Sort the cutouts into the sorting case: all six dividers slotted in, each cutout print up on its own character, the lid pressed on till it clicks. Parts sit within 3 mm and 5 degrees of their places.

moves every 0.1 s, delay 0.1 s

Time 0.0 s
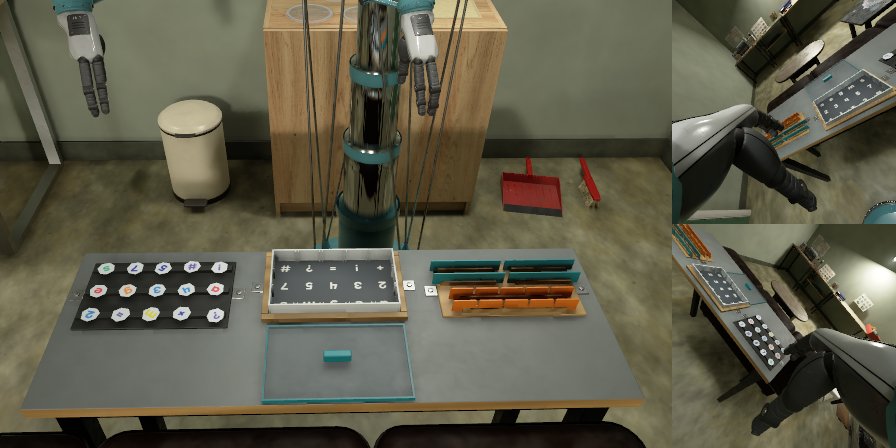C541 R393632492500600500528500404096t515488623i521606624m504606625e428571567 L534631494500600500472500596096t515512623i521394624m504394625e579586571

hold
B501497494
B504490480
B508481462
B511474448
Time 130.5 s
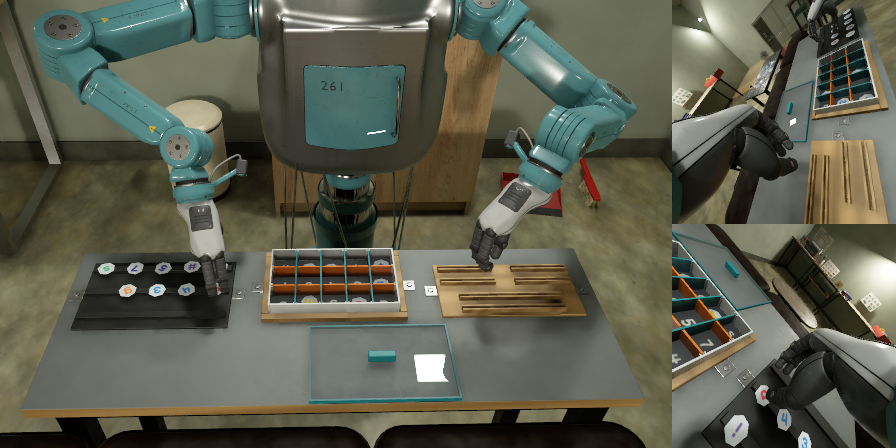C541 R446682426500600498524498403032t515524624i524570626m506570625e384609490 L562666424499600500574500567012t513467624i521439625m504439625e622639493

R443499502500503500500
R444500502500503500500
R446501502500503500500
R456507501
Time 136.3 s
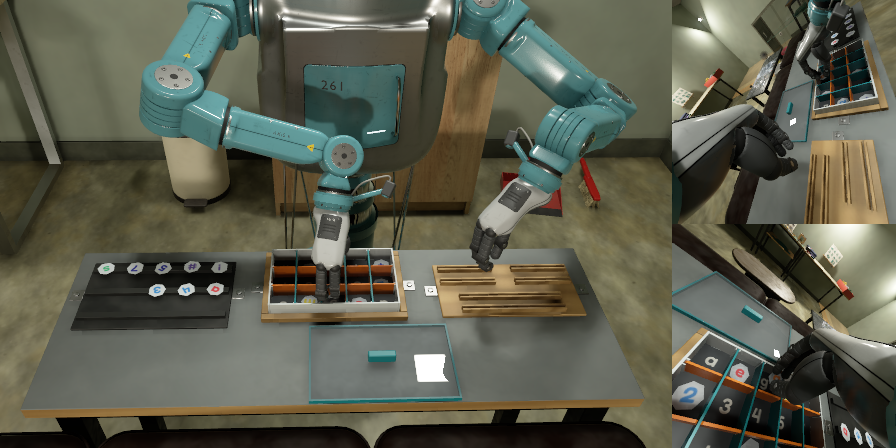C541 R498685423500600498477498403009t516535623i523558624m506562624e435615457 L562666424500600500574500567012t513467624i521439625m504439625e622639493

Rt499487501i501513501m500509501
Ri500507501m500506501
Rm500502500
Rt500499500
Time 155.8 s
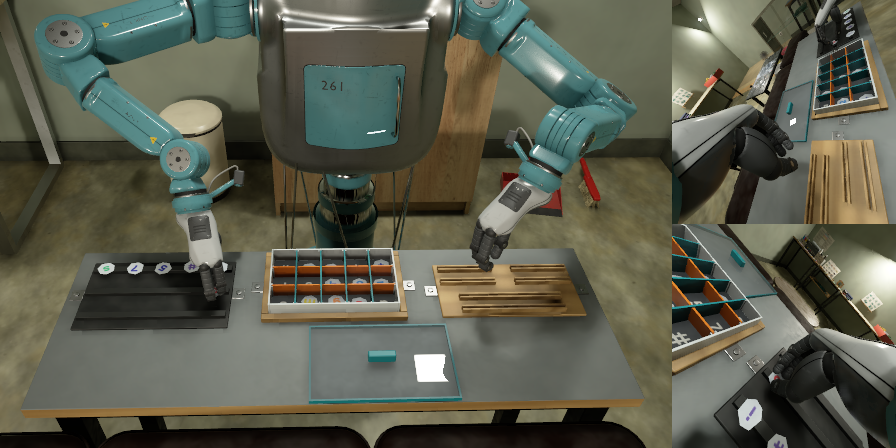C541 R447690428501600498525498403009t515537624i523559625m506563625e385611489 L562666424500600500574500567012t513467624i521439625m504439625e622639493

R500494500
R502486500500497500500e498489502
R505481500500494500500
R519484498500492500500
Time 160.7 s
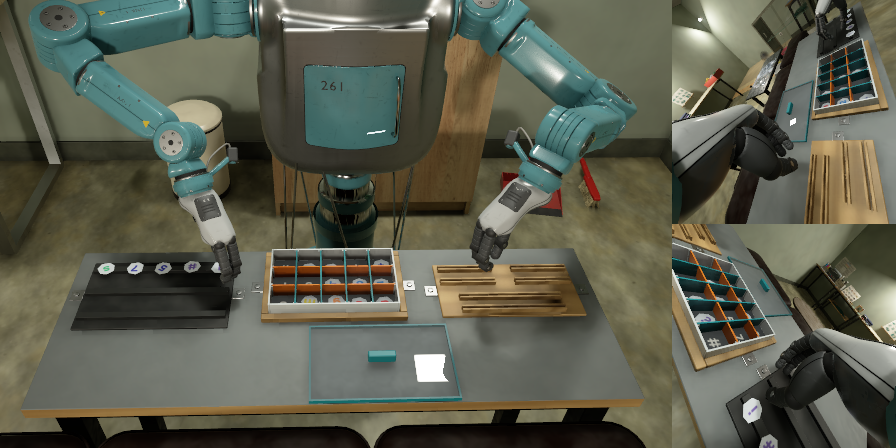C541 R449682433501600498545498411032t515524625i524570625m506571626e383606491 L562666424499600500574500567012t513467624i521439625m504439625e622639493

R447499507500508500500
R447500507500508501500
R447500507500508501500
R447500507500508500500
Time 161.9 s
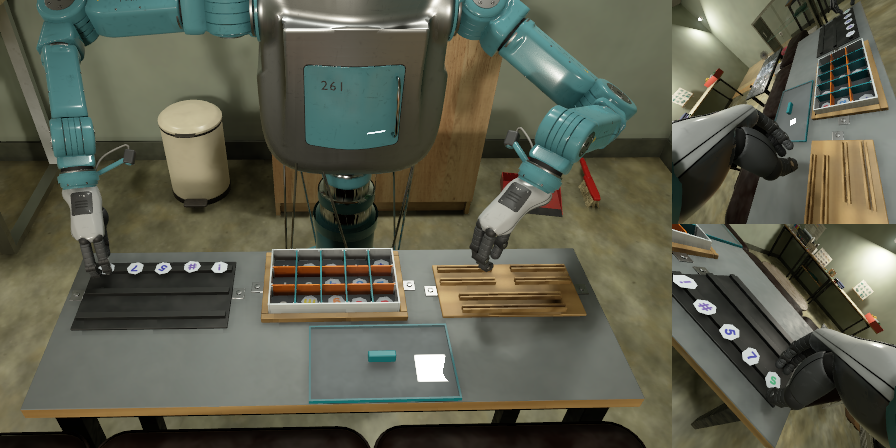C541 R395689440501600498520498402032t515524625i524570625m506571626e371612528 L562666424500600500574500567012t513467624i521439625m504439625e622639493

hold
R500501500
hold
R500500500
Rt500503500i500498500m500496500
R500499499500501500500t500506500i500496501m500494500
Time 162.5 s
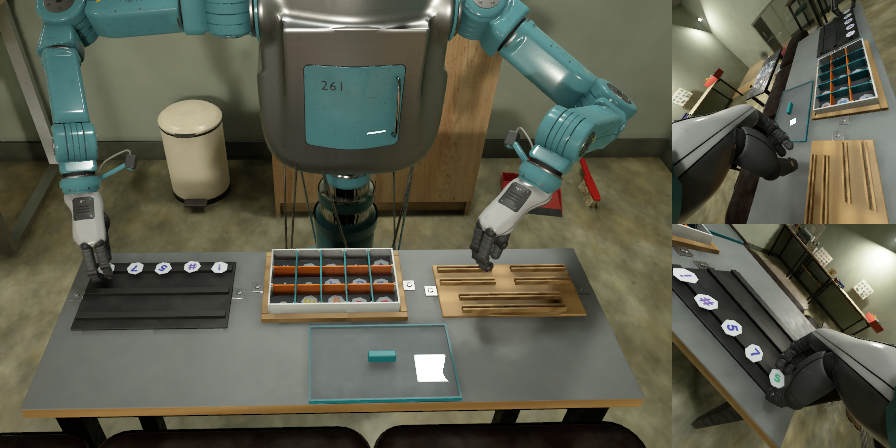C541 R396691440500600499520498402032t515524625i524570625m506571626e371612527 L562666424500600500574500567012t513467624i521439625m504439625e622639493

Ri500496501
R500500499t500505500i500495500m500494500
R500500499t500505500i500493500m500494500
Rt500500499i500497499m500497499
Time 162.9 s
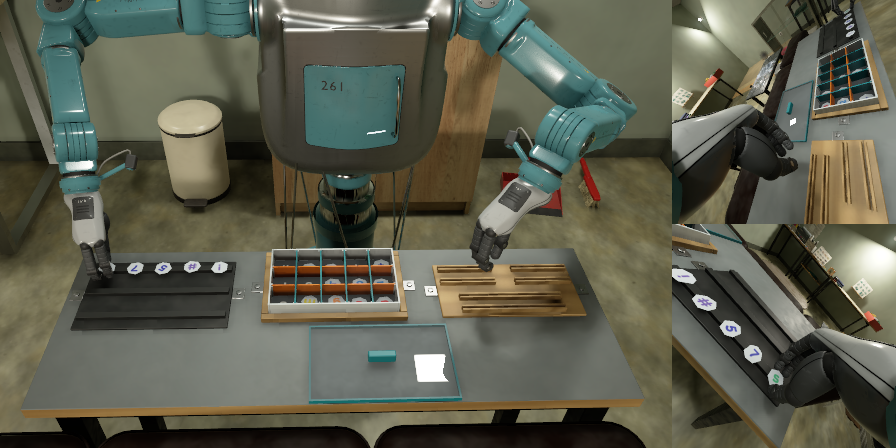C541 R396691440500600498519498402022t515529625i524566626m506565626e371612527 L562666424500600500574500567012t513467624i521439625m504439625e622639493

Rt500506498i500497499m500498498
Rt501508497
Ri500497499m500498499
Rt500505499
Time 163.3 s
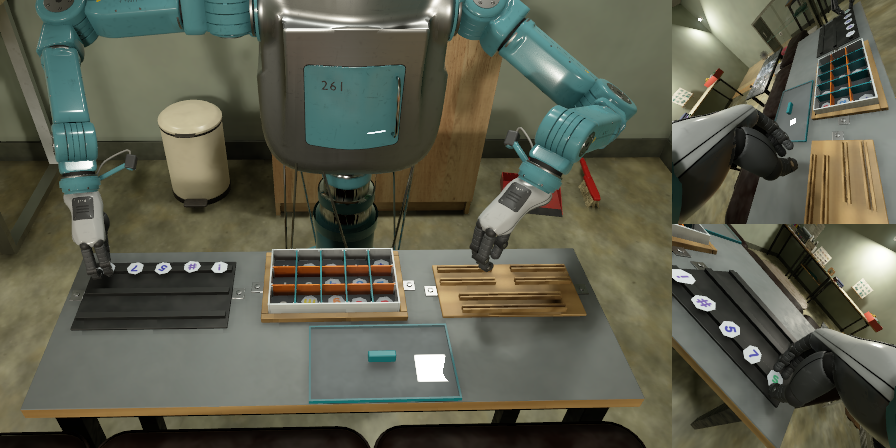C541 R396690440500600498519498402015t515532624i524563625m506562624e371612527 L562666424500600500574500567012t513467624i521439625m504439625e622639493

hold
Rt500503500i499498500m500498500
Rt500504499i499497499
Rt500505499m500498499
Rt500506498i500497499m500497499
hold
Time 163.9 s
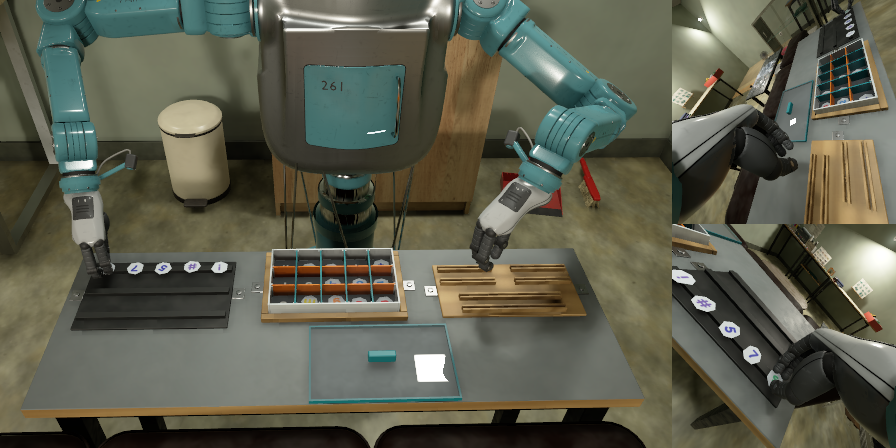C541 R396690440500600498519498402010t516535623i523559624m506560624e371612527 L562666424500600500574500567012t513467624i521439625m504439625e622639493

Rt501507498
Rt501508497i499497499m500496498
hold
Rt501510497i499496499m500495498
R500501500
R500499500
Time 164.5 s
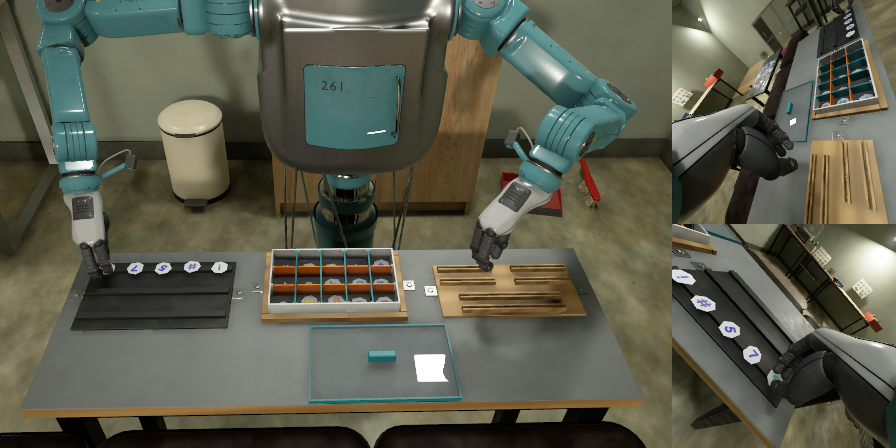C541 R396690440500600498519498402009t515536623i523559624m506560624e371612527 L562666424500600500574500567012t513467624i521439625m504439625e622639493

R500497500
R500493500
R502485500500501500500
R507480499500503500500
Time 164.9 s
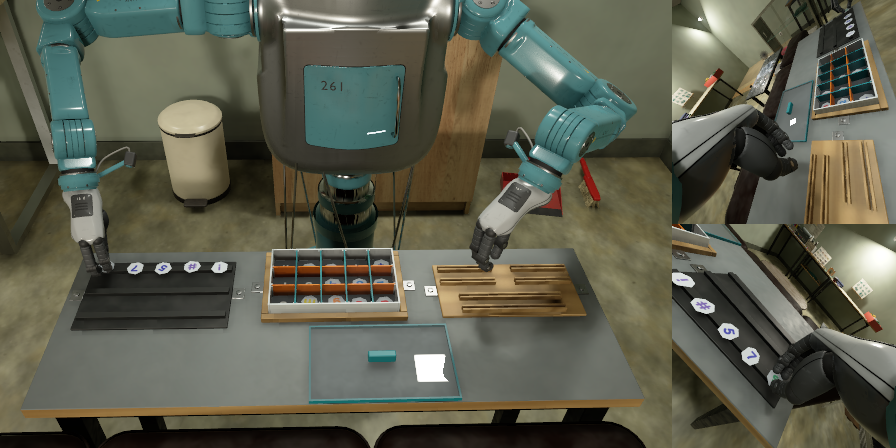C541 R396688440500600499519498402009t515536623i523559625m506560624e371612528 L562666424500600500574500567012t513467624i521439625m504439625e622639493

R522484495500504500500
R539492491500504500500
R550498488500505500500
R554500488500506500500
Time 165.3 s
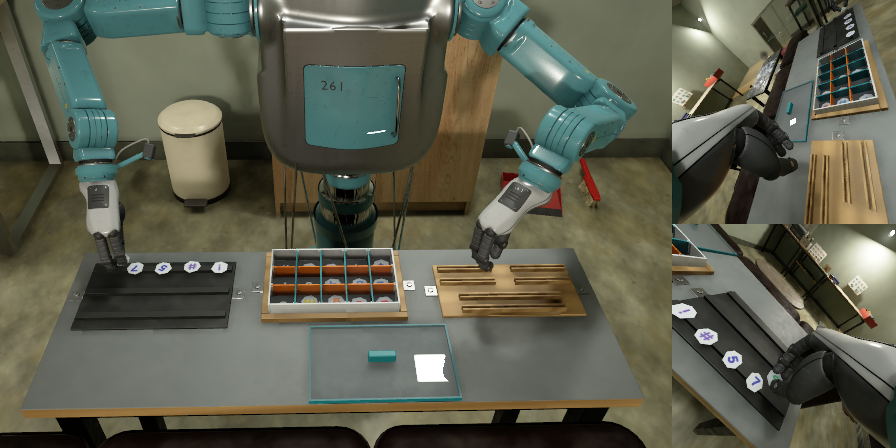C541 R407683437500600498513498401008t516536623i523559625m506560624e372611525 L562666424500600500574500567012t513467624i521439625m504439625e622639493

R556500488500506500500
R557500487500505500500e515494447
R557500487500505499500e521493444
R556500488500506499500
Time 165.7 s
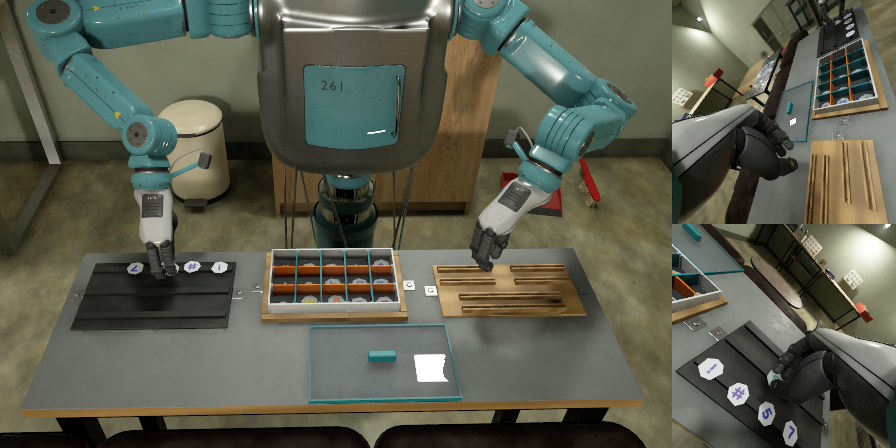C541 R430683432500600499506499400008t516536623i523559625m506560624e376609505 L562666424500600500574500567012t513467624i521439625m504439625e622639493

R556501488500506500500
R556500488500505500500
R555500487500505500500
R554500488500506500500e545501456
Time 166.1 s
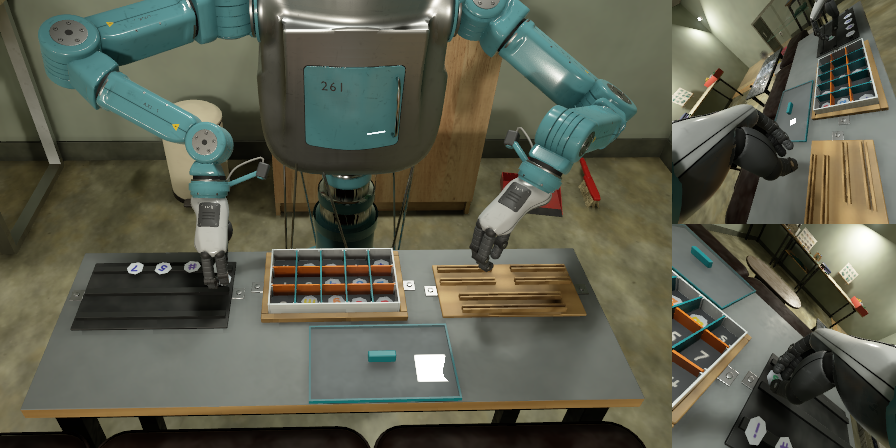C541 R454683427500600499498499400008t516536623i523559625m506560624e389609483 L562666424500600500574500567012t513467624i521439625m504439625e622639493

R548501490500505500500
R540502491499503500500
R528505494
R519506496
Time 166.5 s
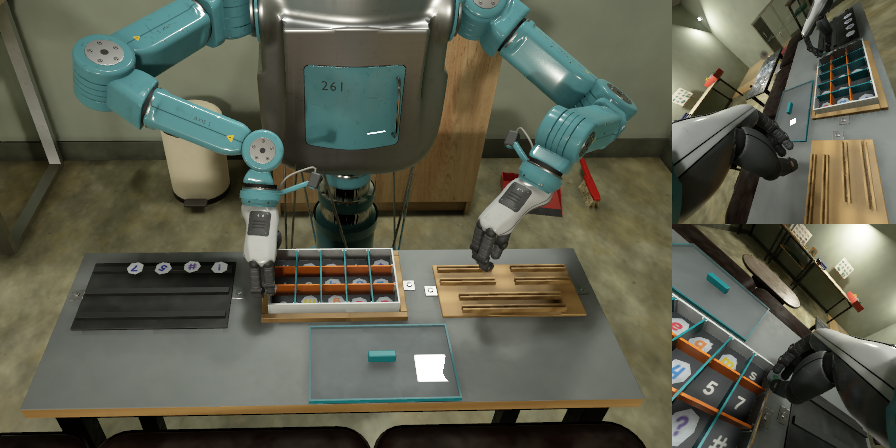C541 R473684423499600499491499400008t516536623i523559625m506560624e406610467 L562666424500600500574500567012t513467624i521439625m504439625e622639493

R509504498
hold
hold
hold
R500500500t501507497i499497499m500496498
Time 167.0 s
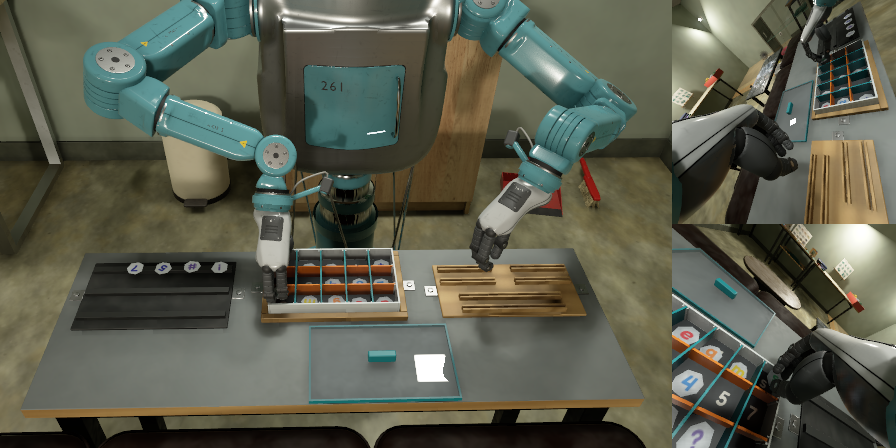C541 R476685422500600498491498400008t516536623i523559625m506560624e411612465 L562666424500600500574500567012t513467624i521439625m504439625e622639493

Rt500499500i500503500m500502500
Rt500490501i500509501m500508501
Rt499487502i500511501m500510501
Ri500509501m500509501
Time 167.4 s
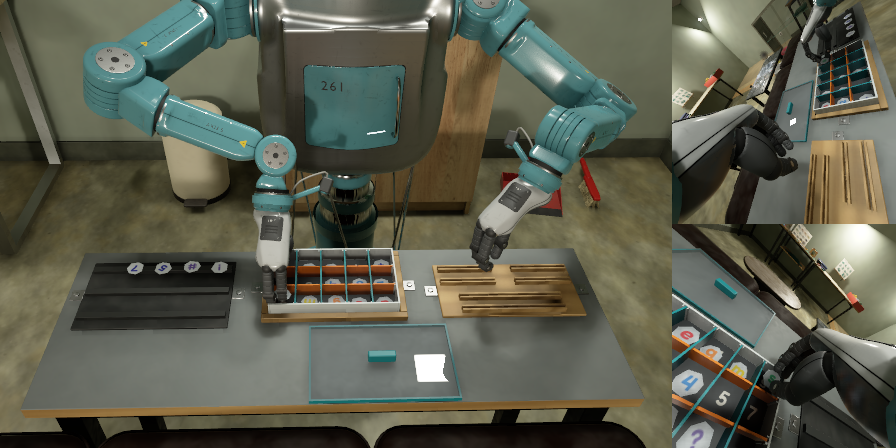C541 R476685422500600498492498400018t516532623i523564625m506565625e411612465 L562666424500600500574500567012t513467624i521439625m504439625e622639493

Rm500504500
Rt500498500i500501500
hold
R495498501
R487495504
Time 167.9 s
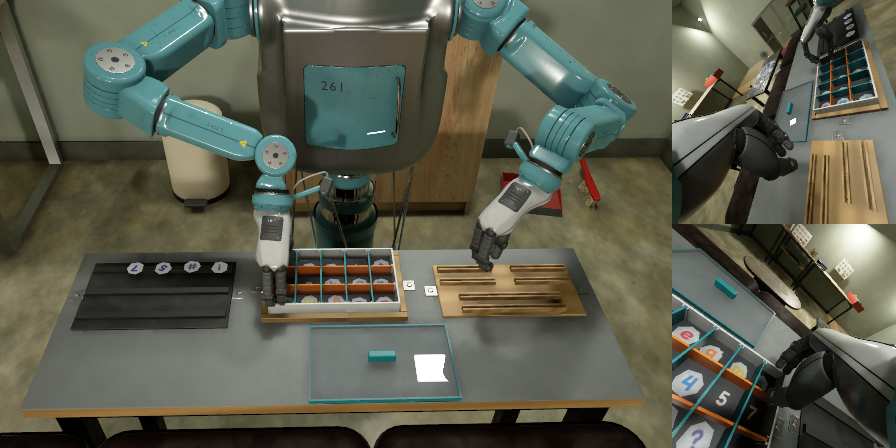C541 R476685422500600498492498400032t515524624i523570626m506571625e411612465 L562666424500600500574500567012t513467624i521439625m504439625e622639493

R476494507500498500500e477491514
R466495509500497500500e469491521
R458497511500496500500e462494529
R453499513501496500500e458497537
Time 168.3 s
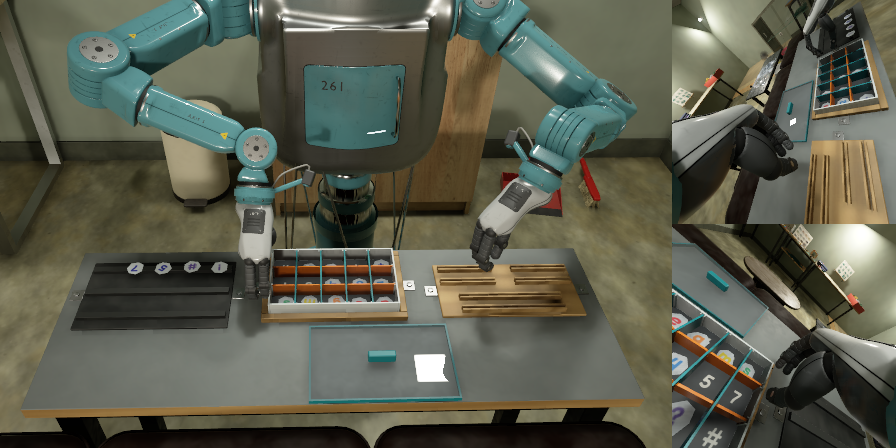C541 R467683425500600498494498400032t515524624i523570626m506571625e402609470 L562666424499600500574500567012t513467624i521439625m504439625e622639493

R450500514501496500500e458496543
R449500515500496500500
R449500514500496500500
R449500514500496500500
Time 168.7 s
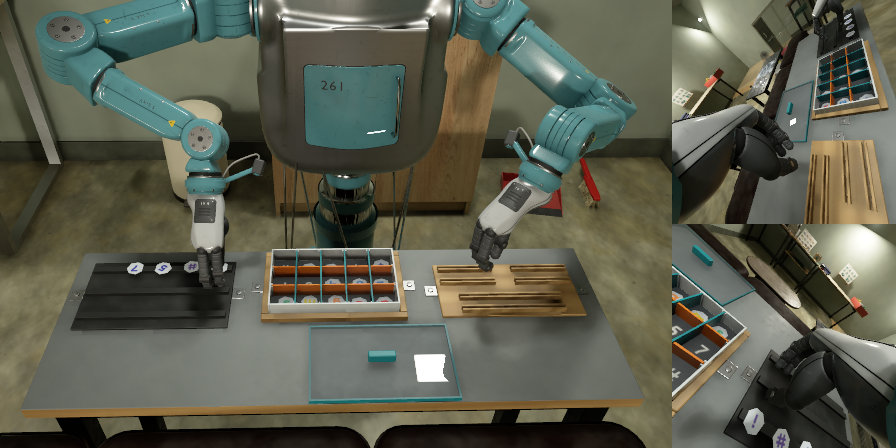C541 R446682430500600498500498400032t515524624i523570626m506571625e385608487 L562666424499600500574500567012t513467624i521439625m504439625e622639493

R448500514500496500500
R448500514500496500500
R450500513501496500500
R453502513501496500500
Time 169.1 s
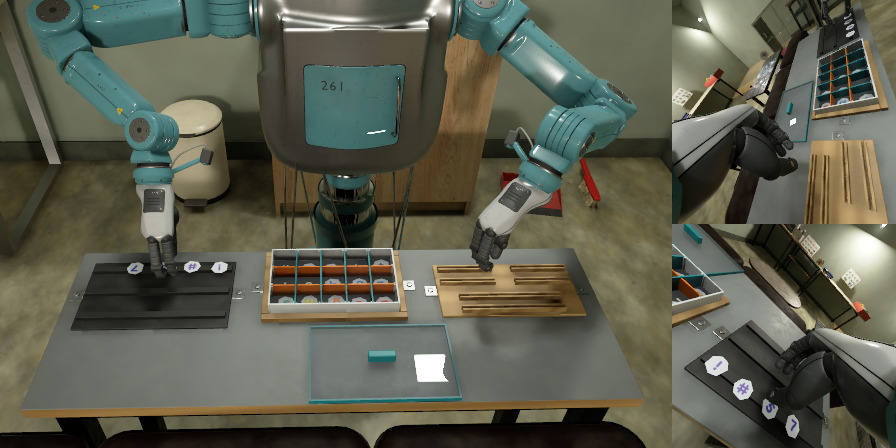C541 R425682436500600498506498400032t515524624i523570626m506571625e374610510 L562666424499600500574500567012t513467624i521439625m504439625e622639493

R463508510500497500500
R477517507
R490521503
R497517500
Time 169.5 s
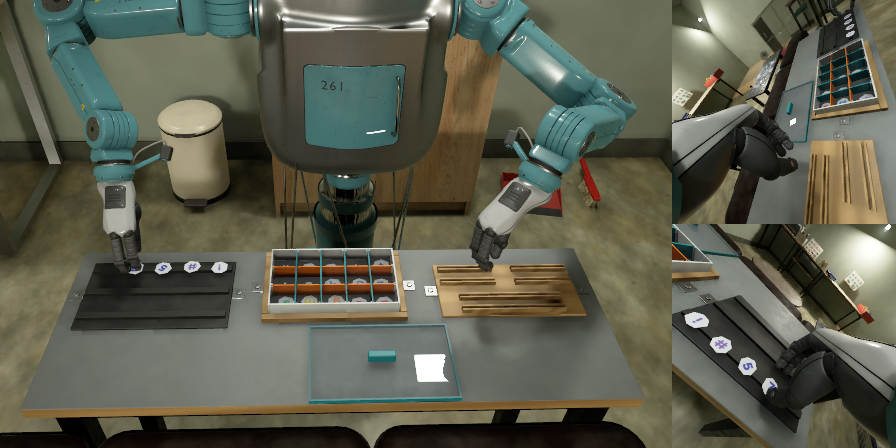C541 R410686441501600498510498401032t515524624i523570626m506571625e372611524 L562666424499600500574500567012t513467624i521439625m504439625e622639493

R500510500
hold
R500501500
hold
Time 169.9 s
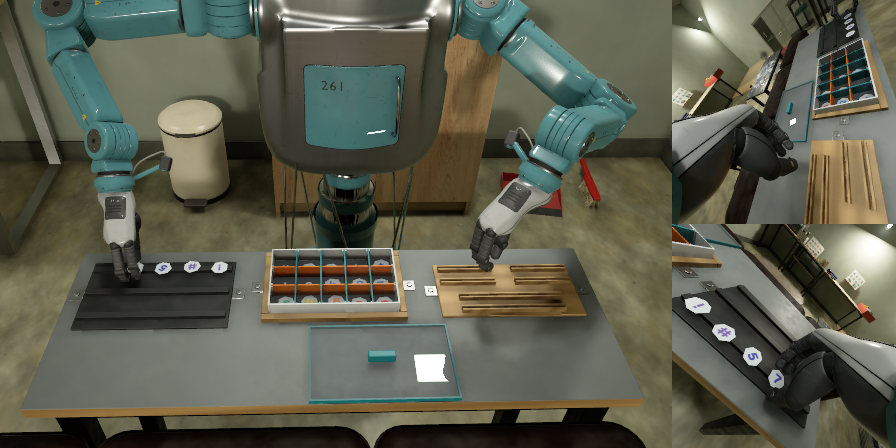C541 R409691441501600498510498400032t515524624i523570626m506571625e372612522 L562666424500600500574500567012t513467624i521439625m504439625e622639493

hold
R500500500500499500500t500503500i500497500m500498500
Rt500505500i500494500m500495500
Rt500505500
Rt500505500i500494500m500495500
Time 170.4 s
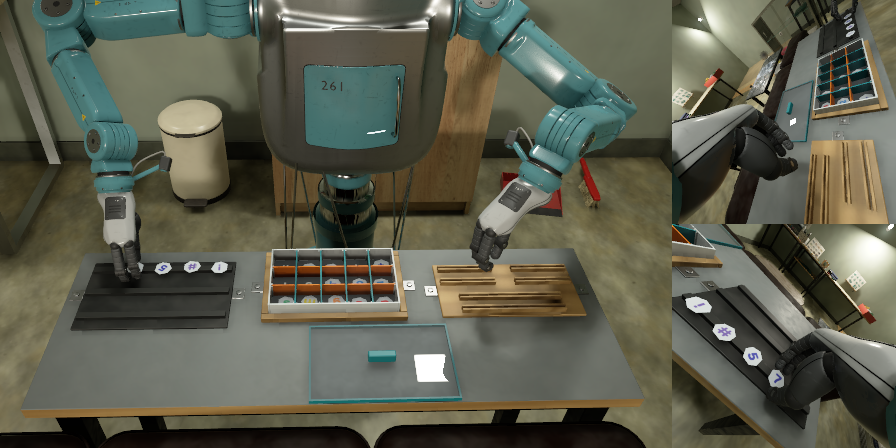C541 R409691441500600498511498401027t515526624i523568626m506569625e372612522 L562666424500600500574500567012t513467624i521439625m504439625e622639493

Rt500504500i500494500m500495500
Rt500501500i500499500m500499500
Rt501506498i500497499m500498499
hold
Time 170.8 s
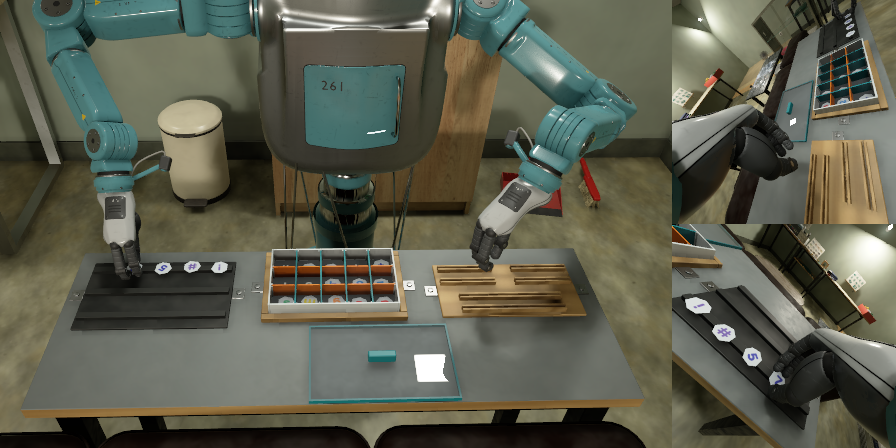C541 R409690441501600498511498401020t515529625i524563626m506565625e372612522 L562666424500600500574500567012t513467624i521439625m504439625e622639493

Rt501508498i500496499m500496499
Ri499496499
hold
hold
Rt500503499i500498499
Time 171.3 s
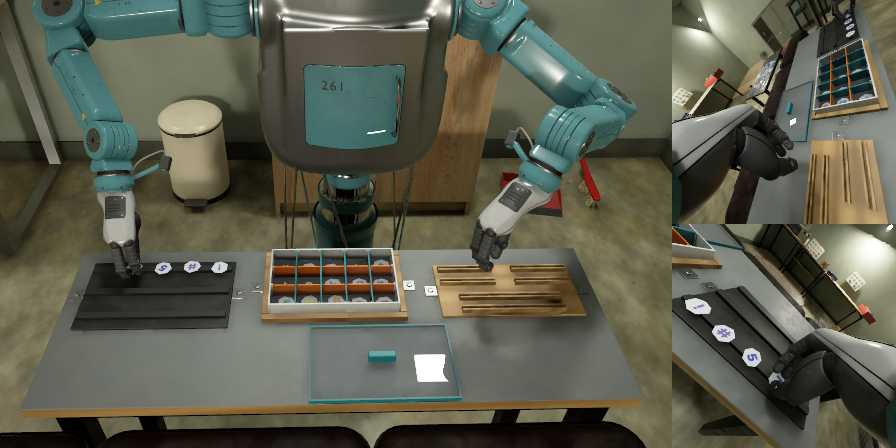C541 R409690440501600498511498401011t516535623i523560625m506562625e372612522 L562666424500600500574500567012t513467624i521439625m504439625e622639493

Rt500504499i500498499m500498499
Rt500505499i500498499m500497499
Rt501506499i500498500
Rt501507498
Rt501508497i500497499m500496498
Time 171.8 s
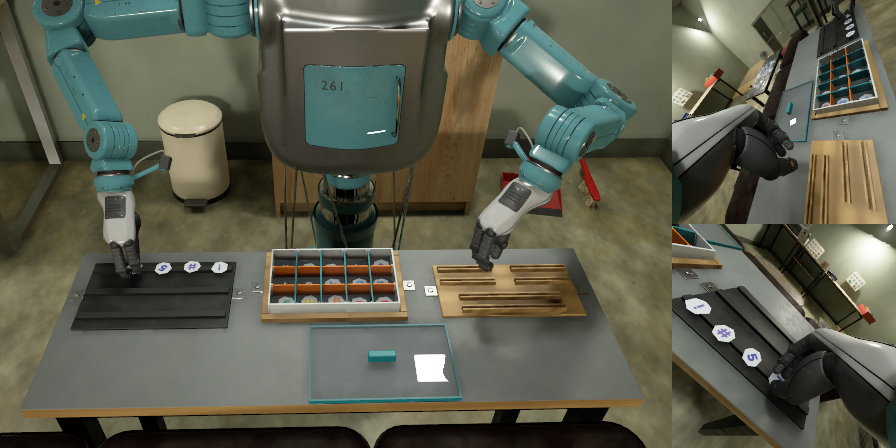C541 R409690441501600498511498401009t516535623i523558624m506562625e372612522 L562666424500600500574500567012t513467624i521439625m504439625e622639493

hold
Rt501510497i499497499m499495498
R500501500
R500498500
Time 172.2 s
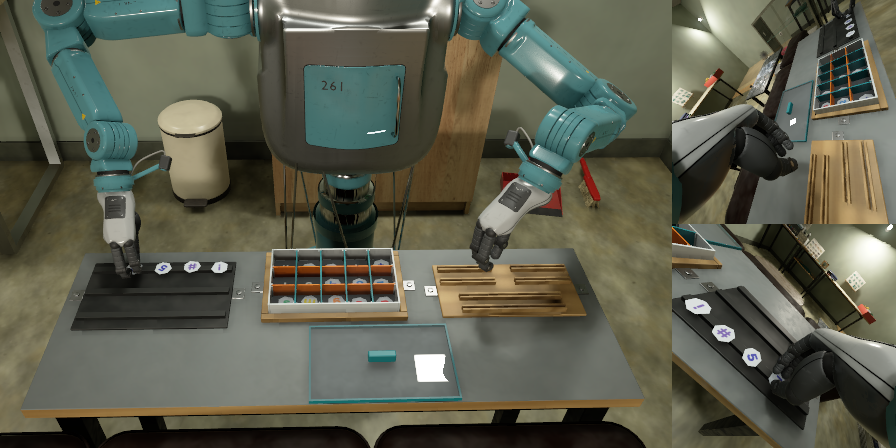C541 R409690441501600498511498401009t515536623i523558624m506562624e372612522 L562666424500600500574500567012t513467624i521439625m504439625e622639493

R499496500
R501490500
R503482500
R514481498500499500500
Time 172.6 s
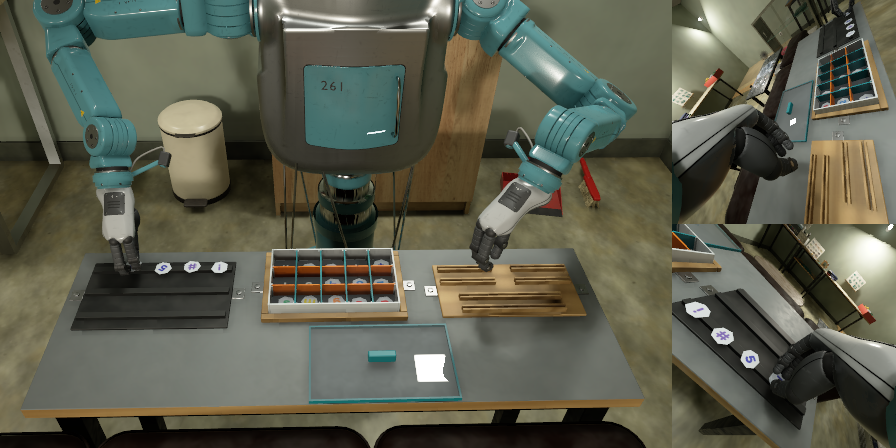C541 R409687441501600498511498401009t515536623i523558624m506562624e372611523 L562666424500600500574500567012t513467624i521439625m504439625e622639493

R530488496500498500500
R545495494500497500500
R552499494500497500500
R555500494500497500500
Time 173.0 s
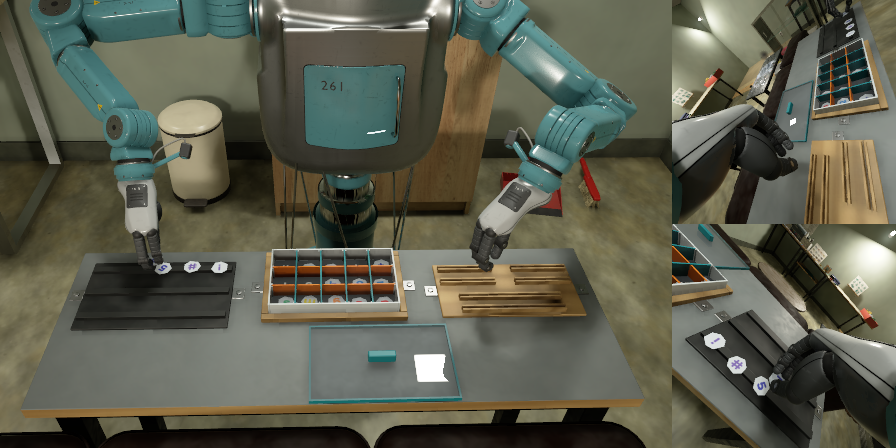C541 R423683439500600498514498401009t515536623i523558624m506562624e373611518 L562666424500600500574500567012t513467624i521439625m504439625e622639493

R556500494500497500500e517497450
R557500494500497500500e522498448
R556500494500497500500e526499449
R556501495500497500500e532502450
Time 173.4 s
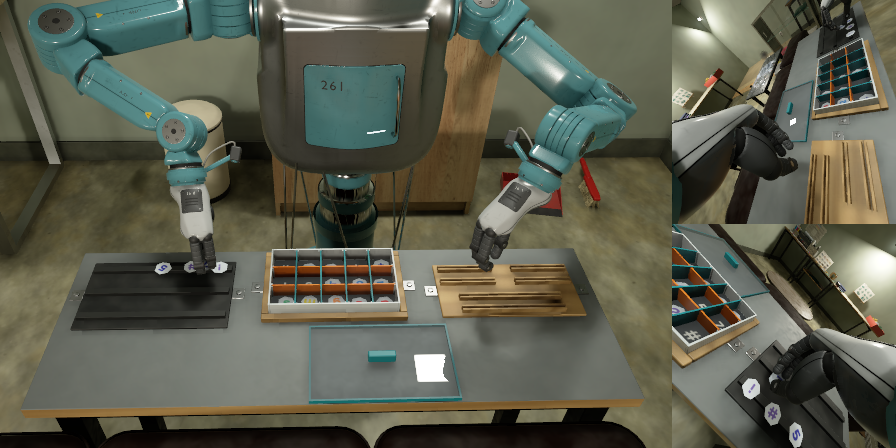C541 R446683436500600499518499402009t515536623i523558624m506562624e379610497 L562666424500600500574500567012t513467624i521439625m504439625e622639493

R555500494500497500500e534502454
R550501495500497500500e535504460
R543502495e532505468
R534503496e526505476
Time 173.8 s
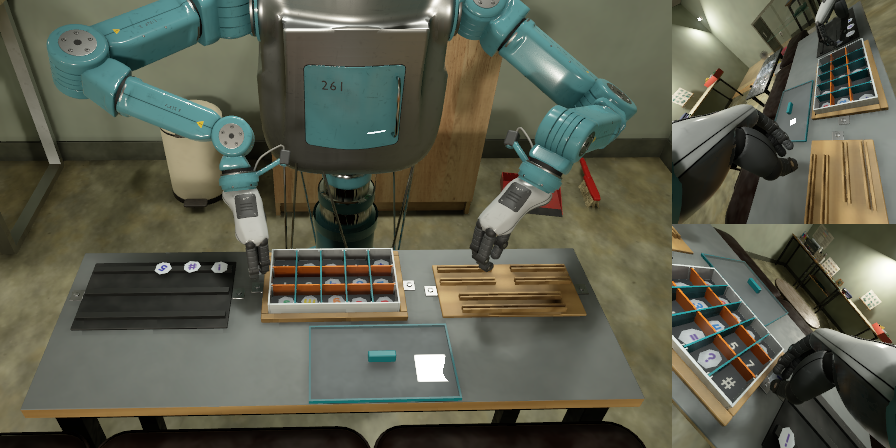C541 R468683434500600499522499402009t515536623i523558624m506562624e393611478 L562666424500600500574500567012t513467624i521439625m504439625e622639493

R524505497499499499500e518505485
R514505499
hold
hold
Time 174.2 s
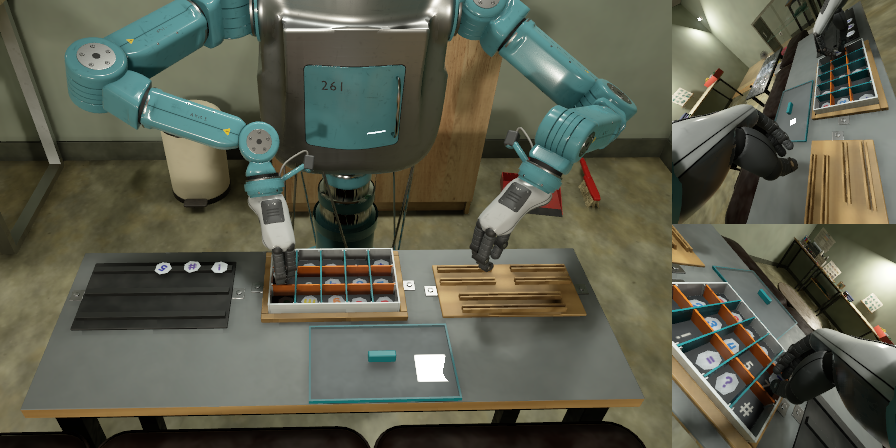C541 R477685433501600498523498403009t515536623i523558624m506562624e402613470 L562666424500600500574500567012t513467624i521439625m504439625e622639493

hold
Rt501508497i500497499m500496498
R500501500t500500499i500503500m501501499
Rt500491501i501510501m501506501
Rt500487501i501512501m501508501
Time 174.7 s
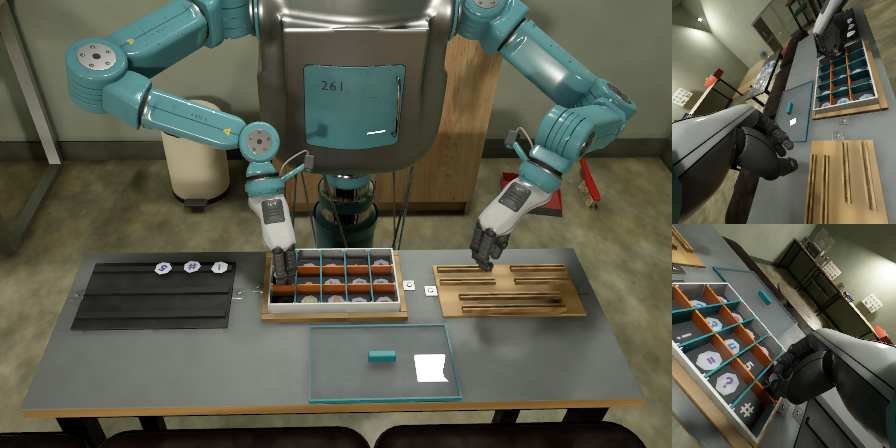C541 R477685433501600498523498403009t515536623i523558624m506562624e402613470 L562666424500600500574500567012t513467624i521439625m504439625e622639493

Rt500488502i500510501m500507501
hold
Ri500501500
hold
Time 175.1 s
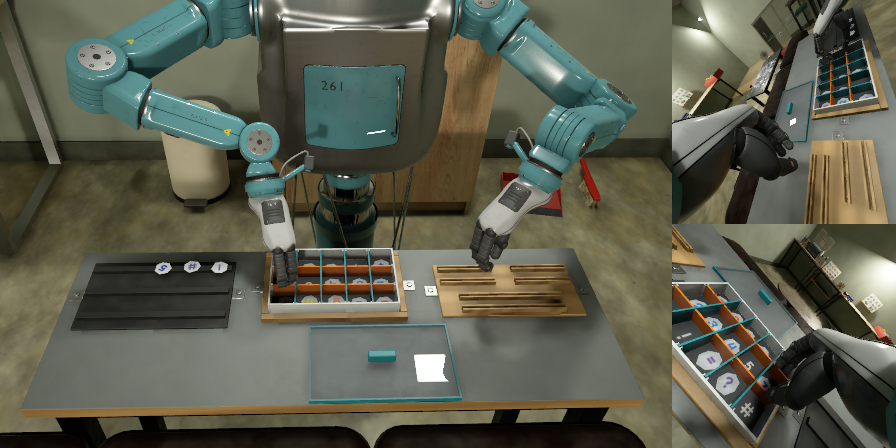C541 R477685433501600498523498403032t515524624i524570625m507570625e402613470 L562666424500600500574500567012t513467624i521439625m504439625e622639493

R495498501500501500500
R486495502500504500500
R476494503500507500500
R467495504500509500500
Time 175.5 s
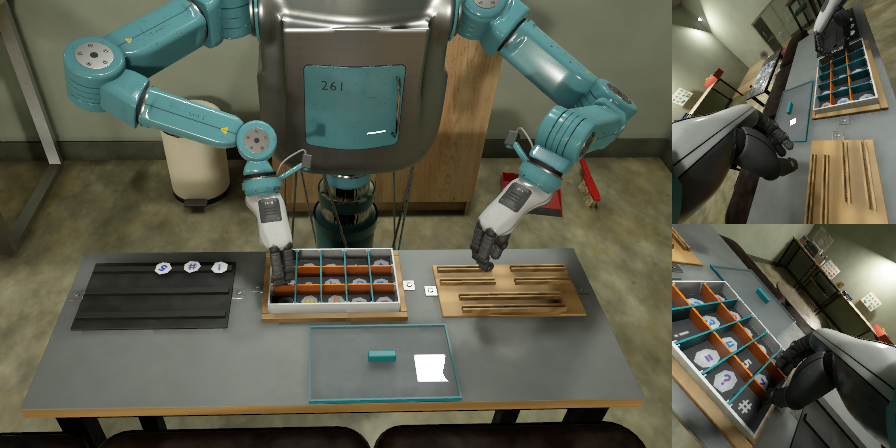C541 R475684434501600498520498402033t515523625i524570625m506571625e400613472 L562666424499600500574500567012t513467624i521439625m504439625e622639493

R459497506501510500500e473495525
R452498507501511500500e471495531
R449499507500512500500e471498536
R449500507500513501500e473499537
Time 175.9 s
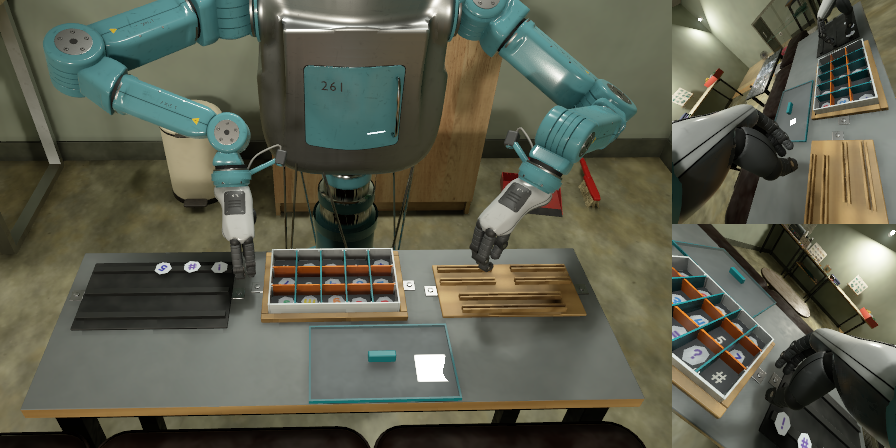C541 R458683436501600499506498400033t515523625i524570625m506571625e389611482 L562666424499600500574500567012t513467624i521439625m504439625e622639493

R449500507500513501500e476498538
R449500507500513500500e479497539
R450501507500513500500e482500539
R453503507501512501500e485502536
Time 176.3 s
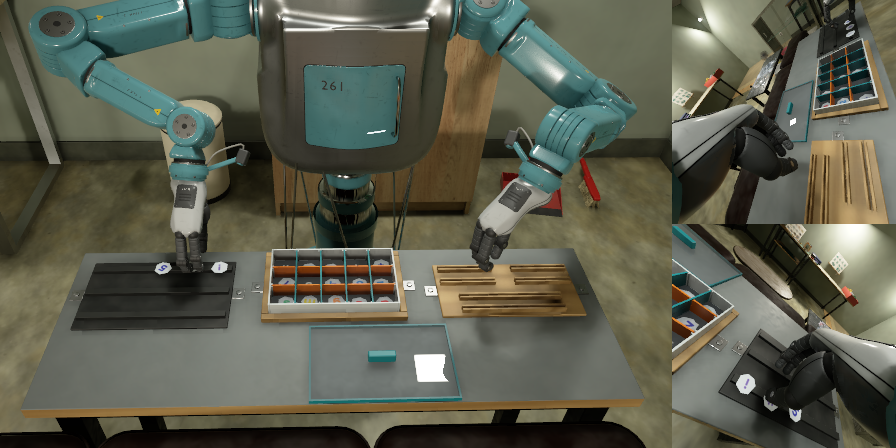C541 R437682439500600498488498401033t515523625i524570625m506571625e379611499 L562666424499600500574500567012t513467624i521439625m504439625e622639493

R463508505501509501500e491502525
R478517503500505500500
R491520501500502500500
R497517500
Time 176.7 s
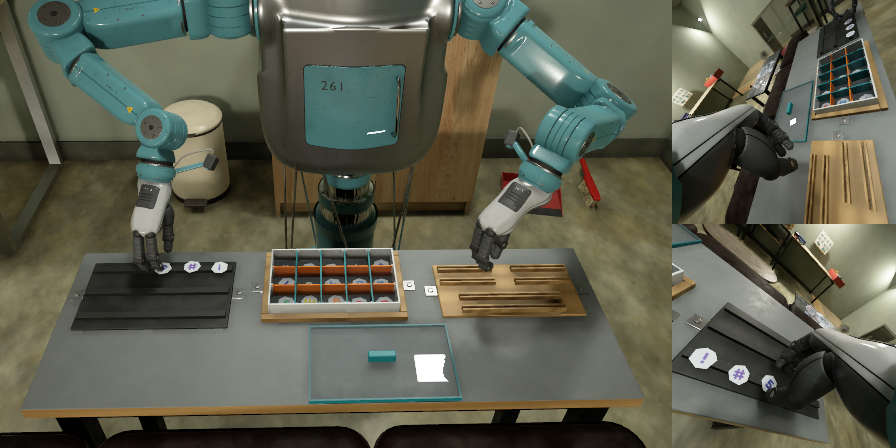C541 R421686441500600499475499403033t515523625i524570625m506571625e375612509 L562666424499600500574500567012t513467624i521439625m504439625e622639493

R500510500
hold
hold
hold
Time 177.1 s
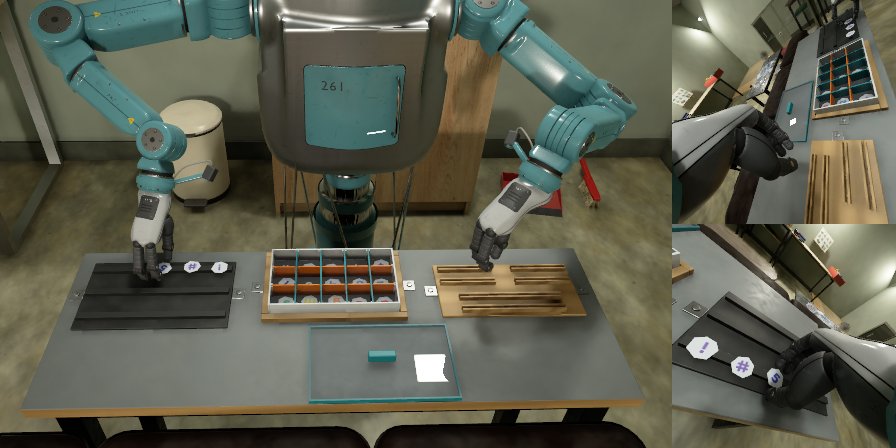C541 R421691441500600499474499403033t515523625i524570625m506571625e375613508 L562666424500600500574500567012t513467624i521439625m504439625e622639493

R500500499499501500500t500507500i500495500m500495500
R500499499
Ri500495500m500495500
Rt500505500i500495500m500495500
Rt500500499i500495500m500495500
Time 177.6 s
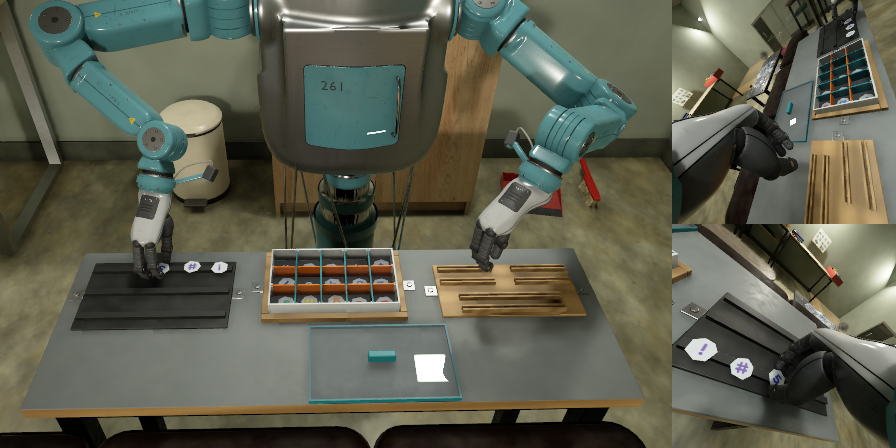C541 R421691441500600498473498404022t515528625i524566625m506566625e375613508 L562666424500600500574500567012t513467624i521439625m504439625e622639493

Rt500503499i499498500m500499500
R500501500t500508498i499498499m500498499
Rm500499499
Rt501508498i500497499m500497499
